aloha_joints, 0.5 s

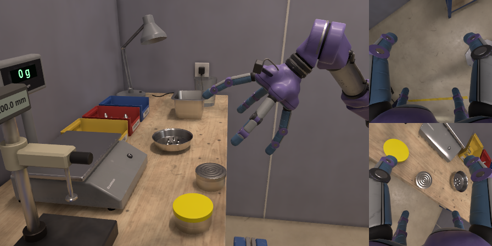R joints 18 46 121 71 -118 166, 616 -458 200, 60 -21 -77, -33 -95 0, 195, tips 0 -110 179, 110 0 179, 0 110 179, -110 0 179. L joints 11 118 130 -102 83 -65, 461 412 299, 31 11 -94, 17 -98 -6, 195, tips 0 110 179, 110 0 179, 0 -110 179, -110 0 179. Camera 830 228 474, -9 -93 -37, -99 10 -1
[0.192, 2.068, 2.276, -1.776, 1.456, -1.138, 1.00, 0.000, 0.110, 0.179, 0.110, 0.000, 0.179, 0.000, -0.110, 0.179, -0.110, 0.000, 0.179, 0.307, 0.812, 2.108, 1.245, -2.064, 2.893, 1.00, 0.000, -0.110, 0.179, 0.110, 0.000, 0.179, 0.000, 0.110, 0.179, -0.110, 0.000, 0.179]

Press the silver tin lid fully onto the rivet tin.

done
